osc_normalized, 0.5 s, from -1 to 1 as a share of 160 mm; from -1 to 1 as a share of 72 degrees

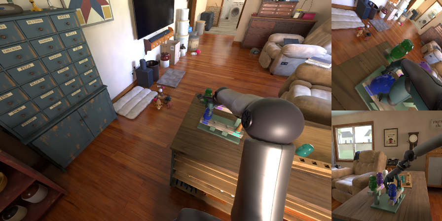R 676 184 162, -1 -3 -100, 96 29 -2, 49, tips 15 15 125, 24 79 126, 6 78 126, -10 40 63, -22 40 56. Base. Camera 18 189 735, 66 30 -69, 41 -91 0

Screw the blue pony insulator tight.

[0.007, 0.003, 0.007, -0.003, 0.008, 0.627, 0.41, -0.006, 0.004, 0.001, -0.001, -0.046, 0.000, 0.000, -0.044, 0.000, 0.000, 0.000, 0.021, 0.001, -0.006, 0.024, 0.000, 0.000, 0.000]
